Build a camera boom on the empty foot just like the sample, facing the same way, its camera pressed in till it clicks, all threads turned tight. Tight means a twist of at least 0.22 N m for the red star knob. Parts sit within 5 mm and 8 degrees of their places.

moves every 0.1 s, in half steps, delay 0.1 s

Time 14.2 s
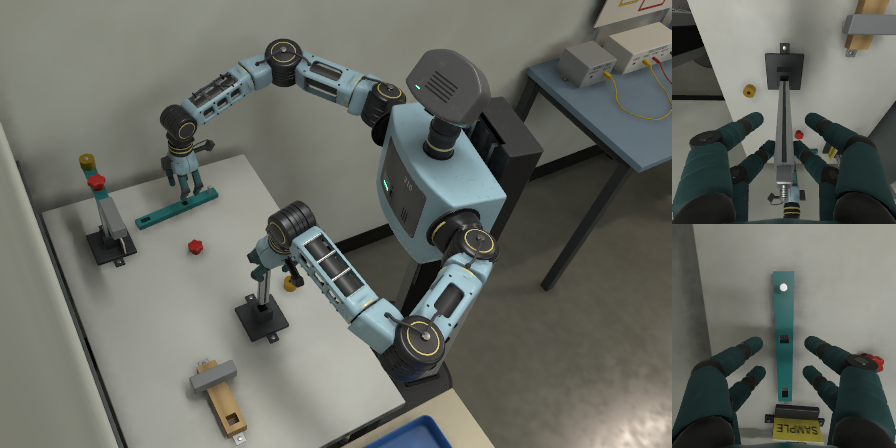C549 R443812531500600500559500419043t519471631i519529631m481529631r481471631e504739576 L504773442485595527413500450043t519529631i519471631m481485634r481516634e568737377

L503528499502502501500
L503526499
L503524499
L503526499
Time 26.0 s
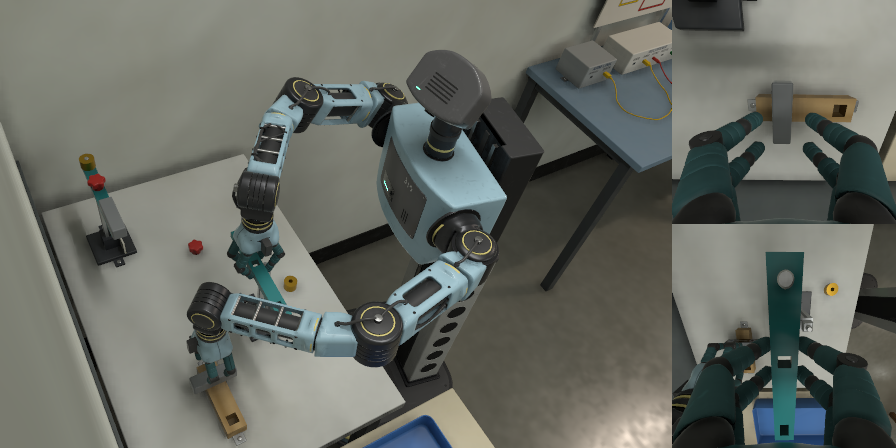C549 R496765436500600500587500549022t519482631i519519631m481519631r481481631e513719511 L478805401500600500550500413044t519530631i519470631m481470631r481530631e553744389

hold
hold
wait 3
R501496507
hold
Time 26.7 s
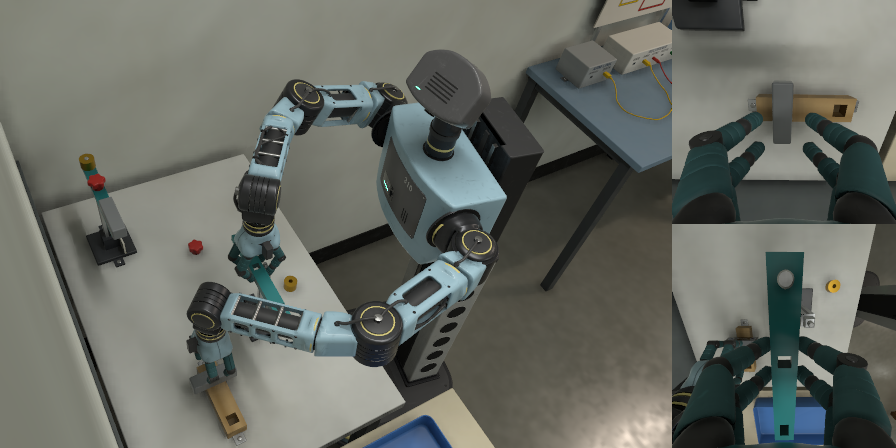C549 R497765436500600500587500549022t519482631i519519631m481519631r481481631e513719511 L478805401500600500550500413044t519530631i519470631m481470631r481530631e554744389

hold
hold
hold
R509506519
R516514536500498500500
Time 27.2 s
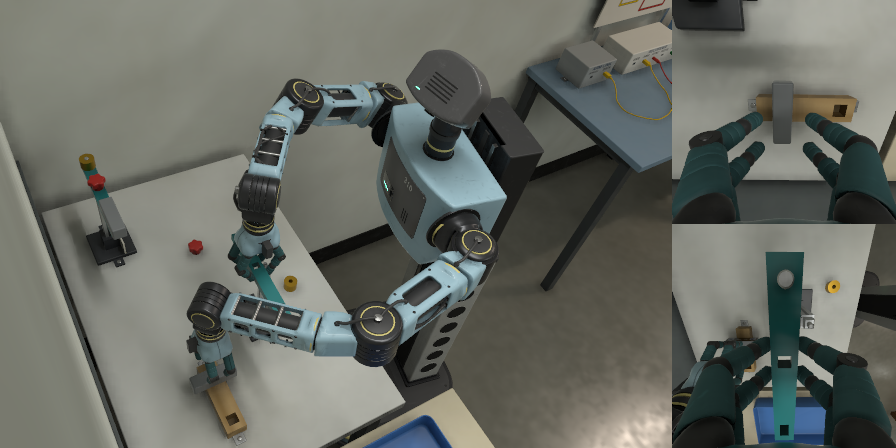C549 R497765436500600500587500549022t519482631i519519631m481519631r481481631e512719512 L478805401500600500550500413044t519530631i519470631m481470631r481530631e554744389

R523522550
R523526555499498497500
R521530545499498497500
R515530533
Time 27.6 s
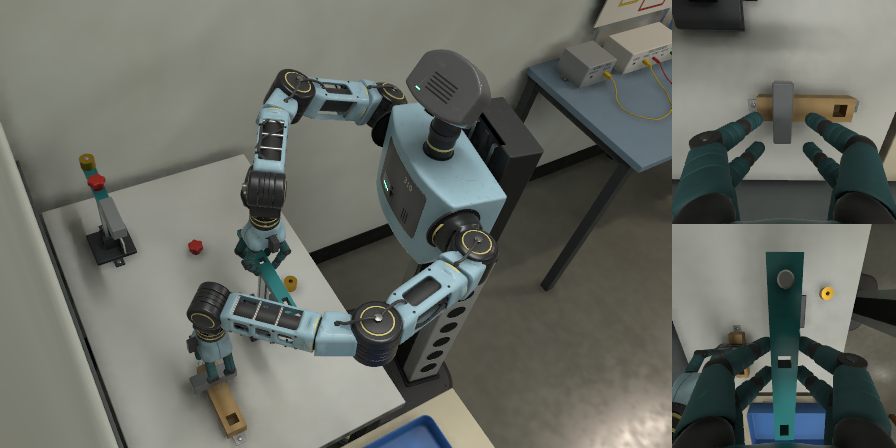C549 R500769443500600500587500550022t519482631i519519631m481519631r481481631e508719519 L478805401500600500550500413044t519530631i519470631m481470631r481530631e554744389

R511526520
R507524510t500520492e495506506
R505522504
R503524503
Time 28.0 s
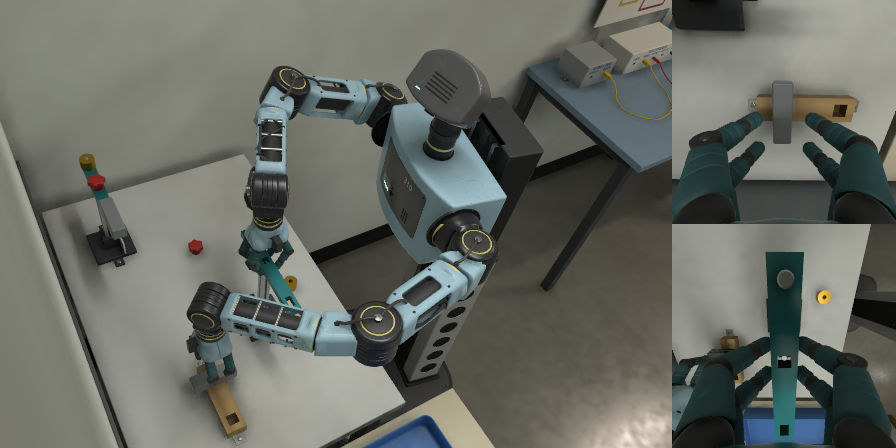C549 R501774446501600499586500550022t519482631i519519631m481519631r481481631e506721523 L478805401500600500550500413044t519530631i519470631m481470631r481530631e554744389

R503522503
R501518503
R501510503
hold
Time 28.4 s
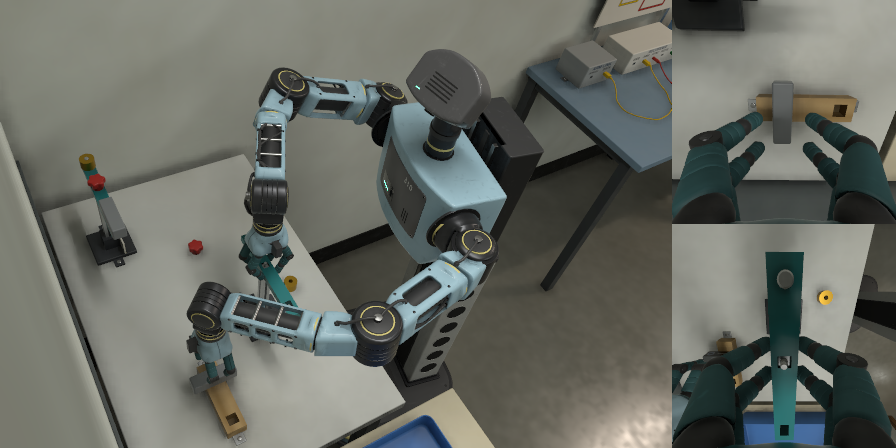C549 R501778446501600500586500550022t519482631i519519631m481519631r481481631e505722523 L478805401500600500550500413044t519530631i519470631m481470631r481530631e554744389

Ri500468484m500468483r500529485
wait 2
Rt500510497i500483494m500483494r500516494
Rt500499500i500499500m500500501r500501500
R501494503t500498500i500502500m500502500r500498500
R501488503t500496500i500504500m500504500r500496500
R501466503t500491500i500509500m500509499r500491500
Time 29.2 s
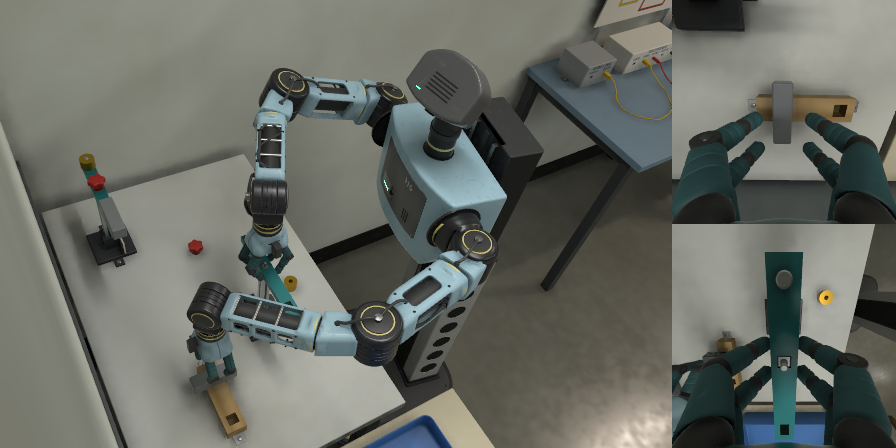C549 R501778446501600500586500550027t519479631i519522632m481522632r481479631e505722523 L478805401500600500550500413044t519530631i519470631m481470631r481530631e553744389

R499442506t500491500i500509500m500509499r500491500
R486414520t500494500i500506500m500506500r500494500e509466513
R467400542500502500500t500498500i500502500m500502500e507460527
R440412569500504500500e497468549
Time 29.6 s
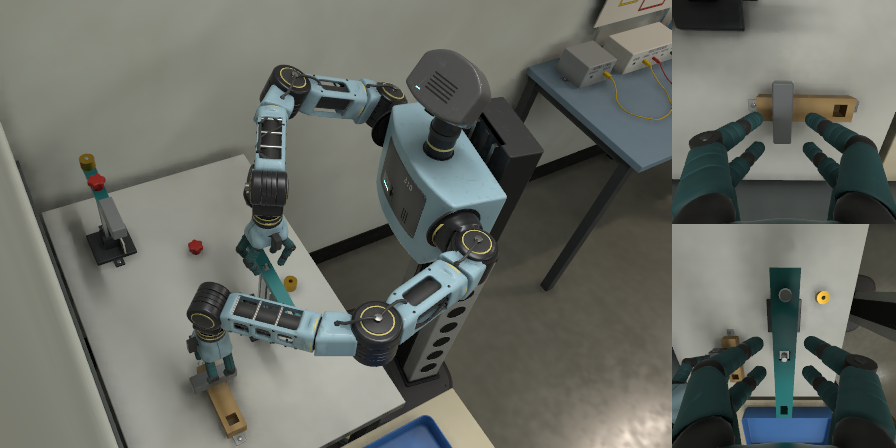C549 R500770447501600499586500550043t519471631i519529632m481529631r481471631e506719524 L478805401500600500550500413044t519530631i519470631m481470631r481530631e553744389

R416438593500506500500e487484567
R400474608502508501500e481500579
R395502615502508501500e480512583
R397528615502510501500e480524581
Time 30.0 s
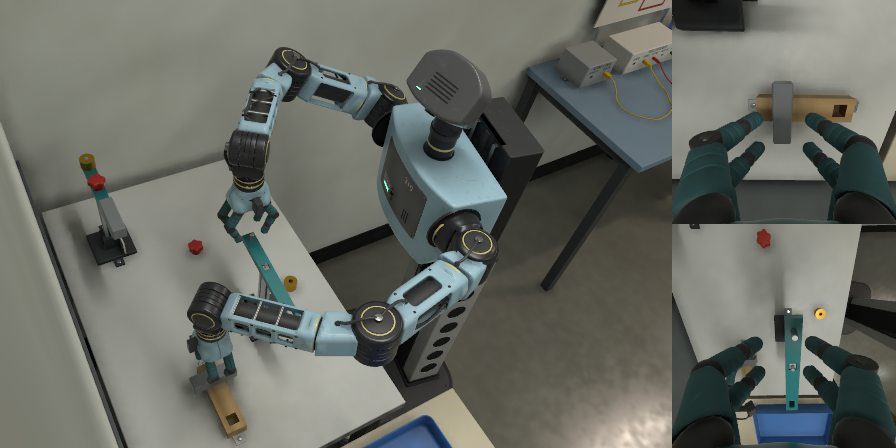C549 R486759462501600499588500547043t519470631i519530631m481530631r481470631e504716538 L478805401500600500550500413044t519530631i519470631m481470631r481530631e553744389

R401550611502510501500e482534578
R406574604502510501500e484542569
R414592597502510501500e485550561
R426612585502510501500e486554549
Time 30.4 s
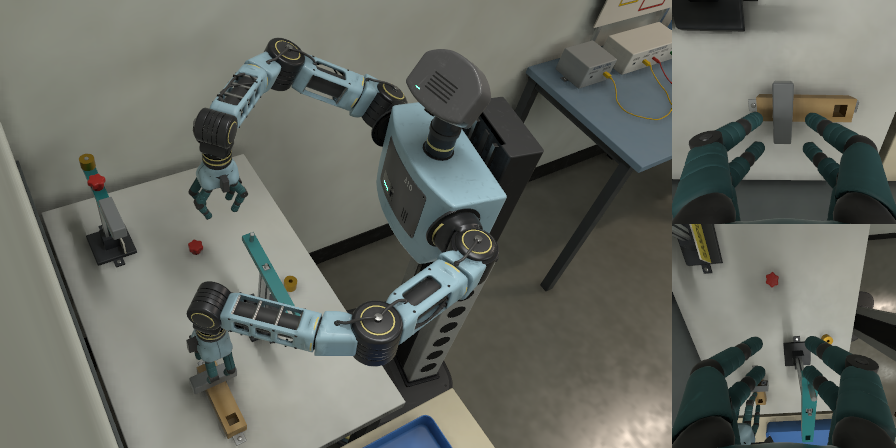C549 R471765477501600499590500543044t519470631i519530631m481530631r481470631e501720548 L478805401500600500550500413044t519530631i519470631m481470631r481530631e554744389

R436624572502508501500e489558539
R449636558501508503500e489558528
R461642546501508503500e490562517
R475636530e492558507
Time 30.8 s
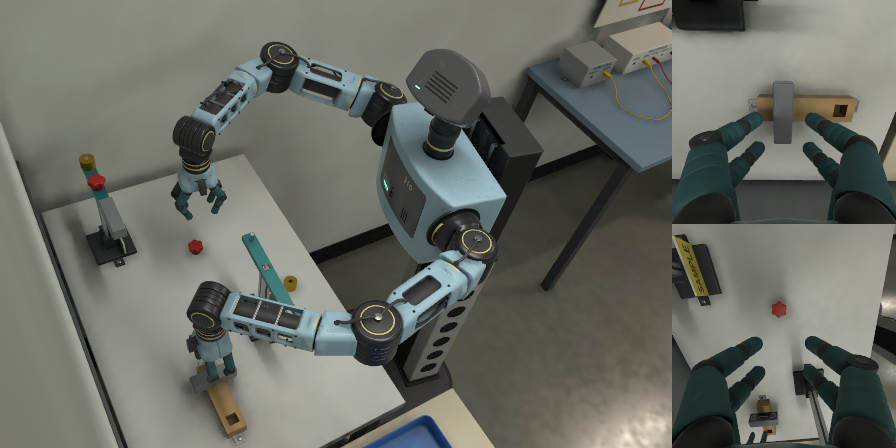C549 R459785490501600500592499538044t519470631i519530631m481530631r481470631e499729555 L478805401500600500550500413044t519530631i519470631m481470631r481530631e554744389

R486624520499506502500e492556498
R493602510e494544493
R498580505499504502500
R501550503
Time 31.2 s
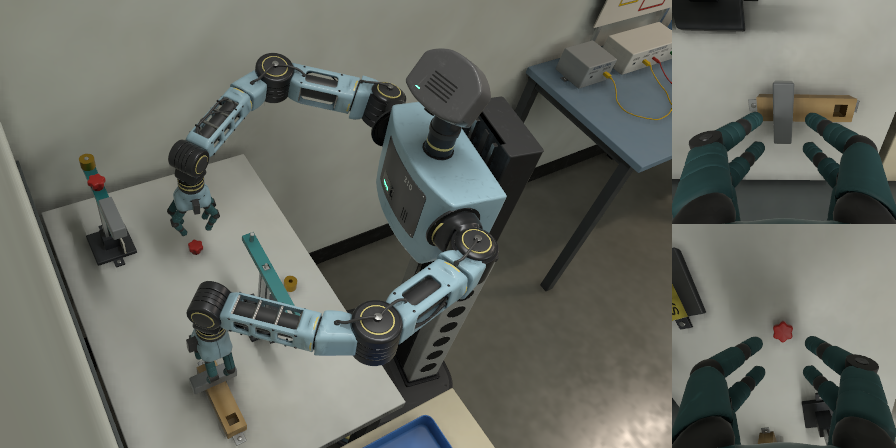C549 R455808494501600500594499535044t519470631i519530631m481530631r481470631e498739556 L478805401500600500550500413044t519530631i519470631m481470631r481530631e554744389

hold
hold
hold
hold
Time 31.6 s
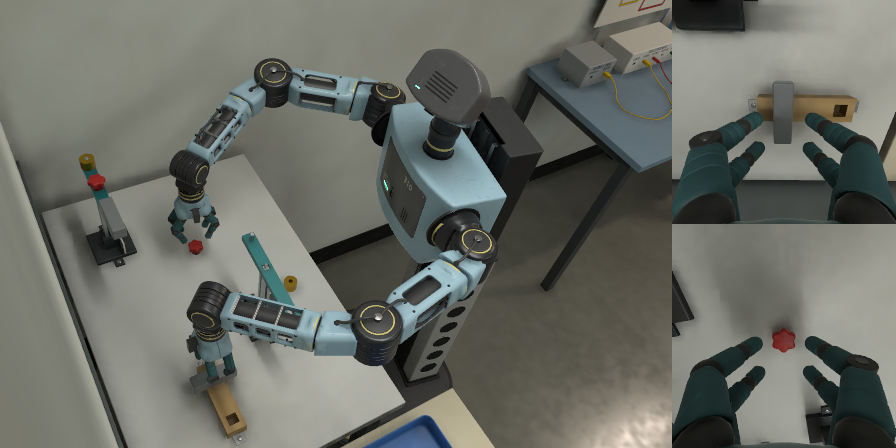C549 R455812494500600500594500534044t519470631i519530631m481530631r481470631e498740556 L478805401500600500550500413044t519530631i519470631m481470631r481530631e554744389

hold
hold
R503498499
R503498497
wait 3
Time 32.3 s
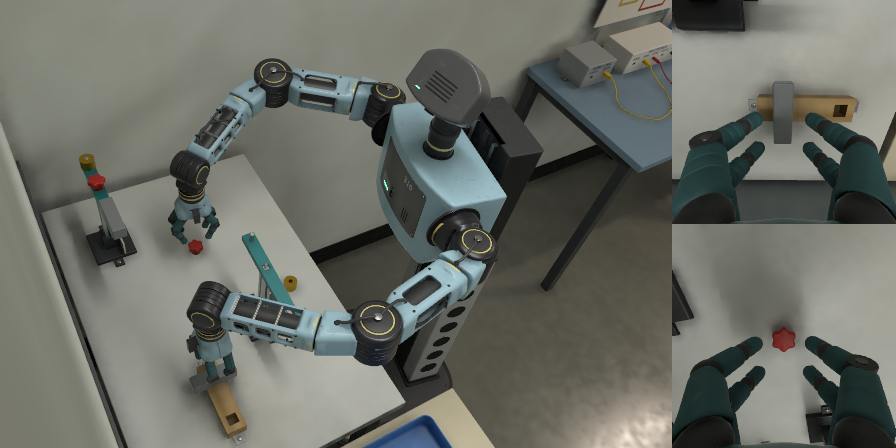C549 R455812494500600500594500534044t519470631i519530631m481530631r481470631e498740556 L478805401500600500550500413044t519530631i519470631m481470631r481530631e554744389

hold
R502516501500502500500
R502536501500504500500
R502554501
R502562501
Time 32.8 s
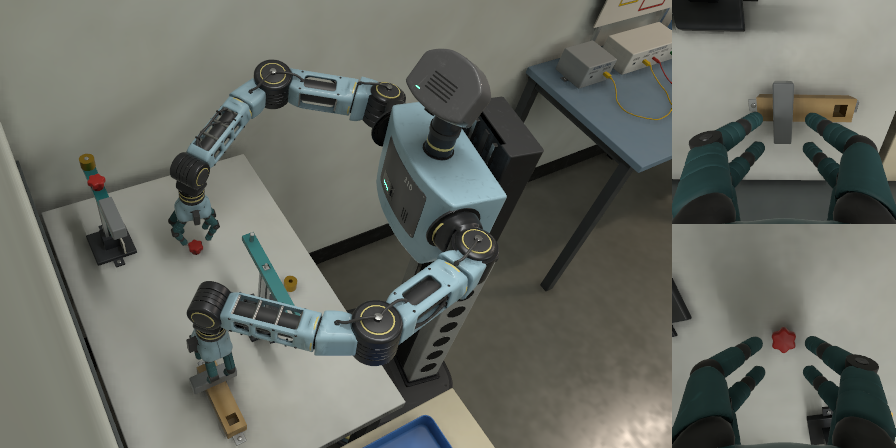C549 R455815494500600500594500534044t519470631i519530631m481530631r481470631e498741555 L478805401500600500550500413044t519530631i519470631m481470631r481530631e554744389

R502556501
R502546501
R502528501
hold
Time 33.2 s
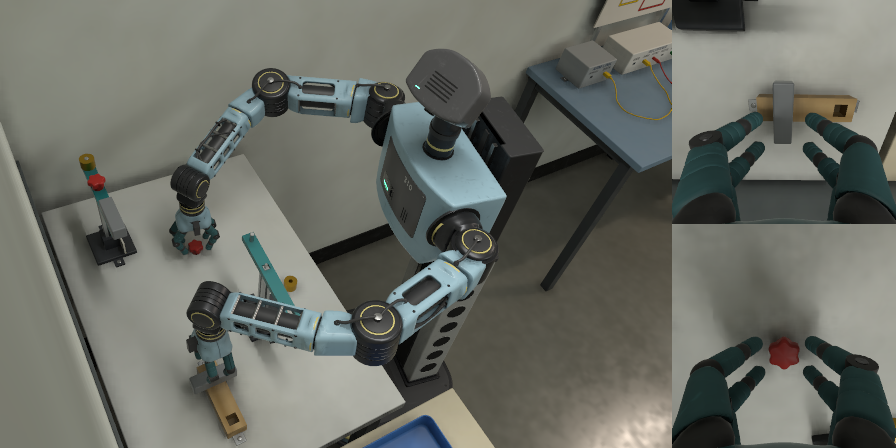C549 R455825494501600500595499533044t519470631i519530631m481530631r481470631e498747553 L478805401500600500550500413044t519530631i519470631m481470631r481530631e554744389

hold
hold
hold
Rt500512500i500487500m500488500r500512500
hold
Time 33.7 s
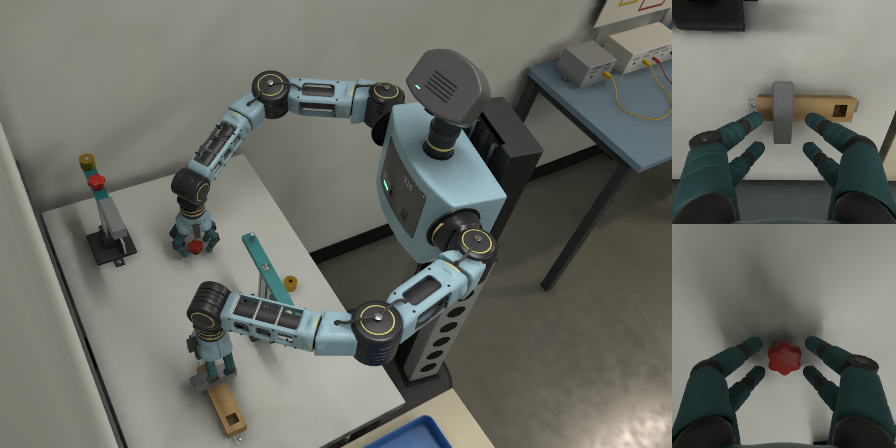C549 R455826494500600500595500533043t519471631i519529632m481529631r481471631e498747553 L478805401500600500550500413044t519530631i519470631m481470631r481530631e554744389

Rt500512500i500487500m500487500r500512500
Rt500504499i500492498m500493498r500507498
Rt500516494i500476489m500476490r500524490
Rt500526486i500462475m500462476r500538476
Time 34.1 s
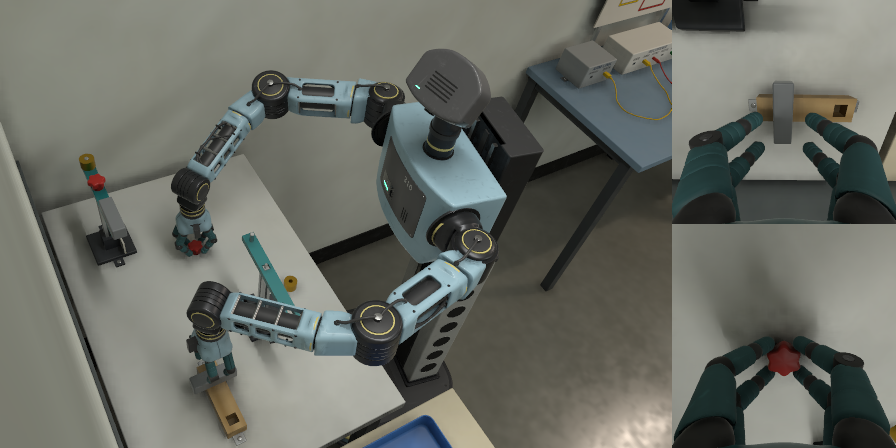C549 R455826494500600500595500533018t519483631i519517632m481517631r481482631e498747553 L478805401500600500550500413044t519530631i519470631m481470631r481530631e554744389

R501484498500498500500t500529483i500459470m500459471r500541471
R498458495500494500500t499526485i500462473m500463474r500539473
R494422484500488500500t498519489i500465475m500466476r500538474e497466488
R492390470500480500500t497514493i500468479m500471480r500534478e498452475
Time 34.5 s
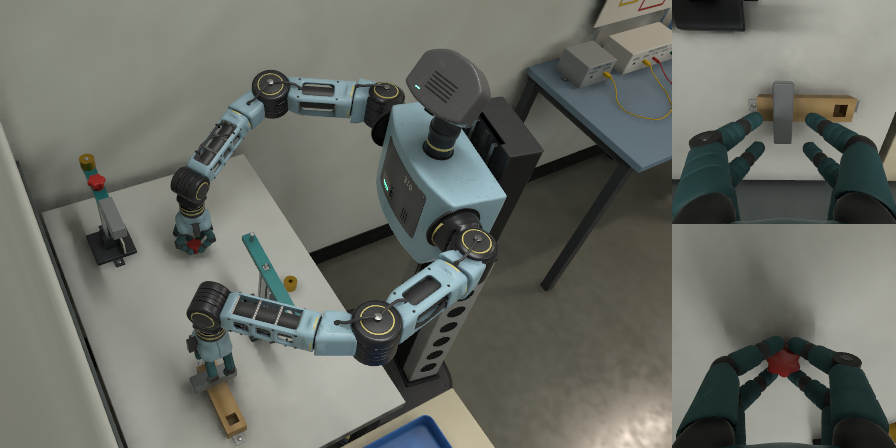C549 R455822493500600500594500534003t521493626i519512629m481510629r481486630e498745553 L478805401500600500550500413044t519530631i519470631m481470631r481530631e554744389

R496366456500472500500t497512494i500470482m500473483r500532481e499446464
R505354445502466501500t497512494i500472483m500475484r500530482e501442454
R517354433500462500500t497511494i500473485m500476486r500528484e504444447
R533358423500458500500t497510495i500475486m500478487r500527485e507446437
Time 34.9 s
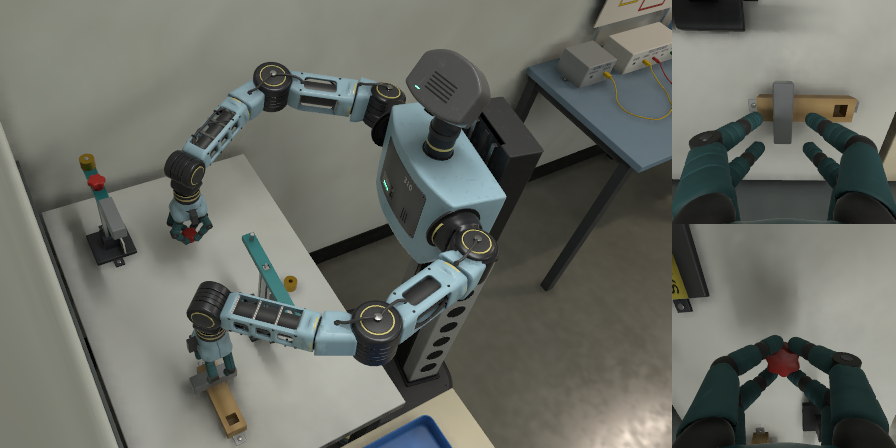C549 R454801486500600500587500549004t522492627i519512629m481510629r481485630e498735548 L478805401500600500550500413044t519530631i519470631m481470631r481530631e554744389

R548368414500454500500t497510495i500476487m500478488r500526486e512446431
R562378407500454500500
R577390403500452500500
R587402401500452500500
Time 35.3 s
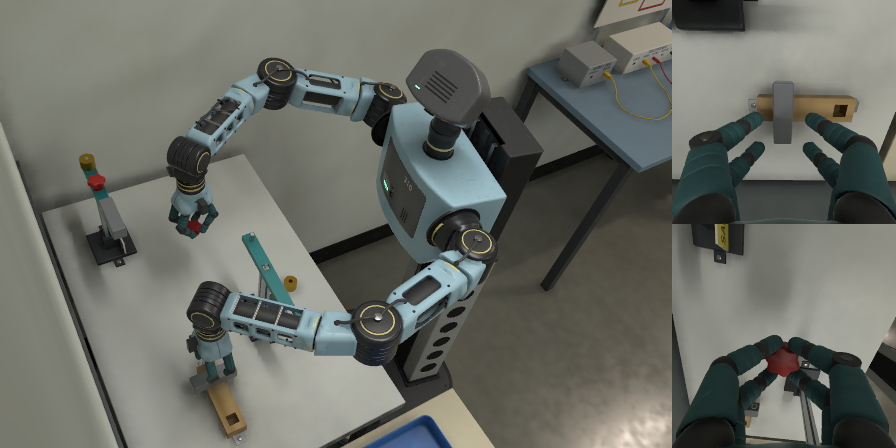C549 R460782474500600500575500567005t522491628i519512629m481511629r481485630e499728540 L478805401500600500550500413044t519530631i519470631m481470631r481530631e554744389

R600416401500452500500
R609428400500454500500e533466418
R620444405500456500500e535470428
R630456412500458500500e536474431
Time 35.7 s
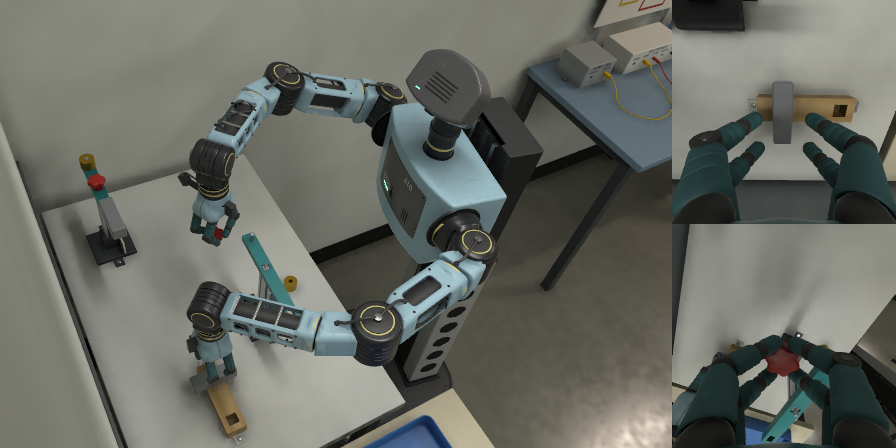C549 R478766455500600500551500586005t522491628i519512629m481512630r481485630e505721525 L478805401500600500550500413044t519530631i519470631m481470631r481530631e554744389

R632472428500464500500e531482446
R627486448498470499500e521488463
R611498474498476499500e509494484
R586508500499482497500e498498504
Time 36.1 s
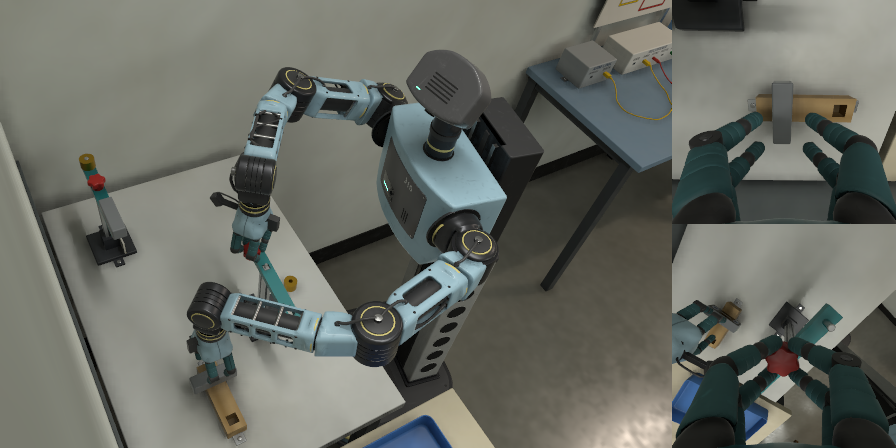C549 R499761443499600501533500595005t522491628i519512629m481512630r481485630e509718518 L478805401500600500550500413044t519530631i519470631m481470631r481530631e553744389

R558510513
R531508514499494497500
hold
hold
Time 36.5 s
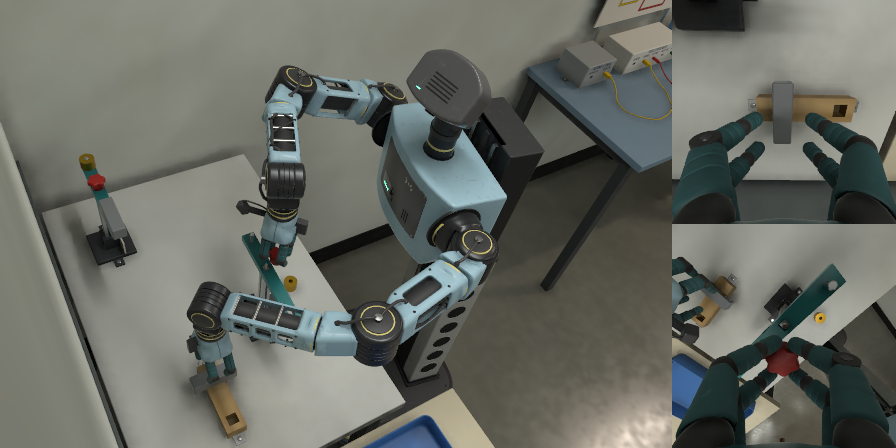C549 R508763444500600500526500596005t522491628i519512629m481512630r481485630e508717520 L478805401500600500550500413044t519530631i519470631m481470631r481530631e553744389

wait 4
R500500504
hold
hold
hold
R484506510501496498500
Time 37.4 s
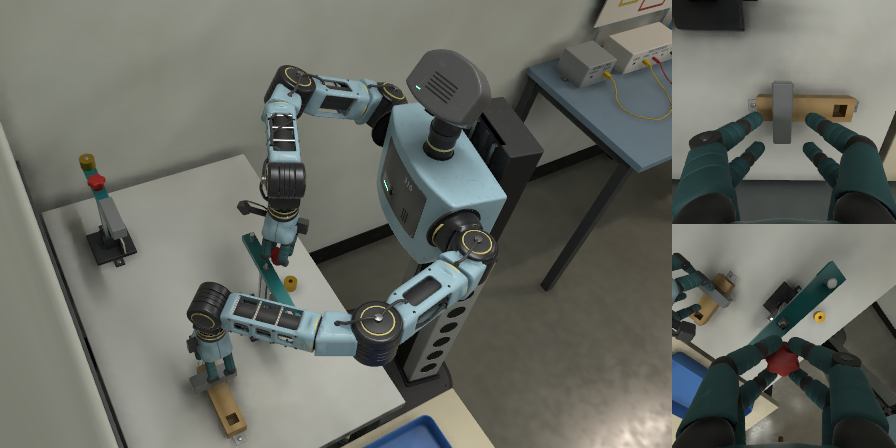C549 R508763444500600500526500597005t522491628i519512629m481512630r481485630e508718520 L478805401500600500550500413044t519530631i519470631m481470631r481530631e553744389

R467512514502490496500
R462522516502486496500
R470526513502488496500
R483528508
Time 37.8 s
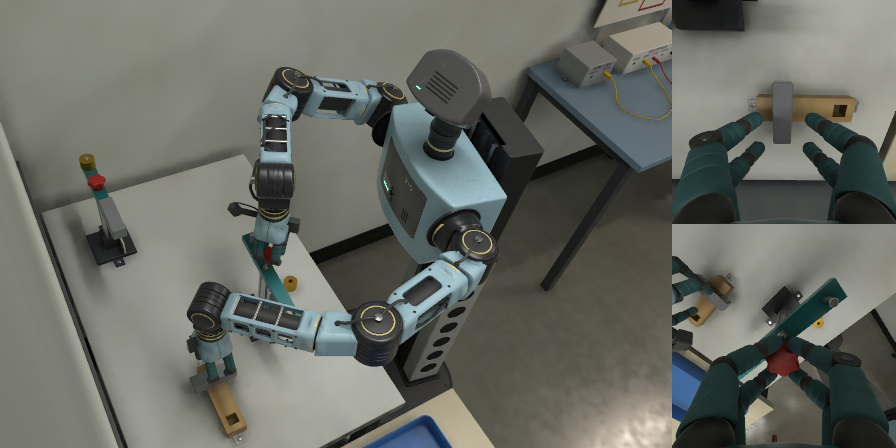C549 R503766446502600501520499598005t522491628i519512629m481512630r481485630e507720521 L478805401500600500550500413044t519530631i519470631m481470631r481530631e553744389

R493524506501496498500
R498522504
R501518503500506500500
R503512503499546502500e499498502
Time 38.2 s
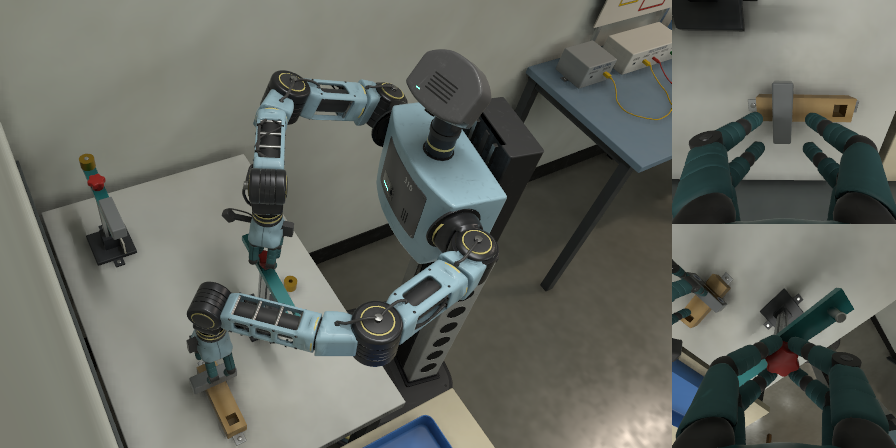C549 R502770446503600502519498598005t522491628i519512629m481512630r481485630e506723521 L478805401500600500550500413044t519530631i519470631m481470631r481530631e554744389

R503506503502592501500e504488502
R503502503504626502500
R501502503504640500500
R501502503506646501500e508484497
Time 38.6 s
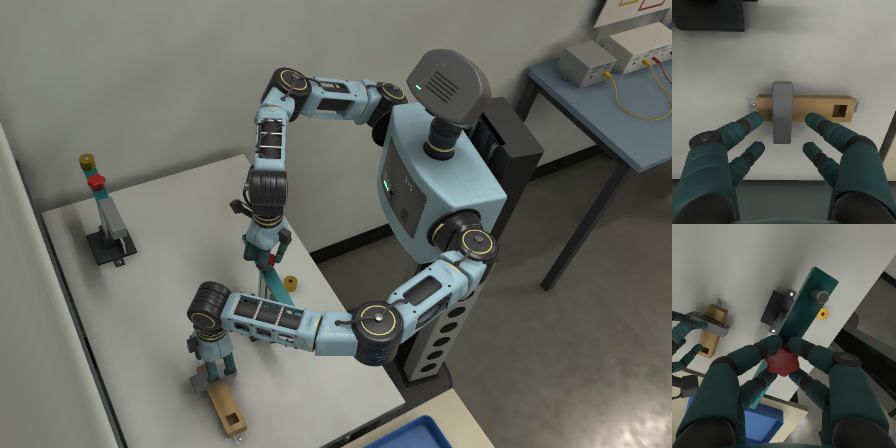C549 R502771446503600501570497571005t522491628i519512629m481512630r481485630e506720522 L478805401500600500550500413044t519530631i519470631m481470631r481530631e553744389

R501502503506648501500
R501502503506648501500e511478496
R502502505506648501500
R502502505506648501500e511480496
